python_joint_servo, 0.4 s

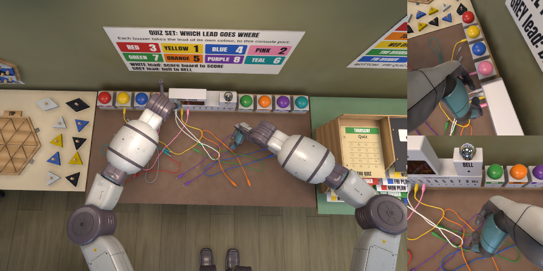R joints 104 29 -99 83 85 -61 85, 771 14 97, -40 49 -78, 78 -26 -57, 10, tips 24 37 133, 26 80 136, 9 54 92. L joints 96 40 -78 70 70 -80 134, 916 287 148, 31 -54 -79, 8 -81 58, 12, tips 25 -33 134, 26 -78 136, 9 -54 84. Torso joints 492. Base. Camera 550 147 1236, 22 0 -98, 3 -100 1
right.servo_j([1.808, 0.507, -1.726, 1.454, 1.487, -1.061, 1.484])
right.gripper.move(0.010)
right.move_thumb(0.024, 0.037, 0.133)
right.move_index(0.026, 0.080, 0.136)
right.move_middle(0.009, 0.054, 0.092)
left.servo_j([1.681, 0.696, -1.356, 1.222, 1.218, -1.399, 2.341])
left.gripper.move(0.012)
left.move_thumb(0.025, -0.033, 0.134)
left.move_index(0.026, -0.078, 0.136)
left.move_middle(0.009, -0.054, 0.084)
torso.move(0.492)
base.move(0.000, 0.000, 0.000)

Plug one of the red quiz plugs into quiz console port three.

right.servo_j([1.806, 0.507, -1.726, 1.453, 1.486, -1.059, 1.483])
right.move_middle(0.009, 0.054, 0.093)
left.servo_j([1.703, 0.797, -1.362, 1.454, 1.207, -1.486, 2.421])
left.gripper.move(0.011)
left.move_thumb(0.024, -0.037, 0.133)
left.move_index(0.026, -0.080, 0.136)
left.move_middle(0.008, -0.055, 0.092)
